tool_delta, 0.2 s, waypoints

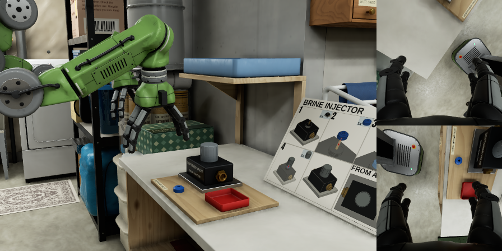R -80 205 879, 0 99 17, 87 -9 49, 126, tips 18 -74 147, 18 74 147, -18 74 147, -18 -74 147. L -206 205 1290, 18 97 -15, -52 -4 -85, 126, tips 18 74 147, 18 -74 147, -18 -74 147, -18 74 147. Base. Camera 403, 0 19 98, 100 1 0

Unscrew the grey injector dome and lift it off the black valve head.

R500501501 L500499501 B519491554
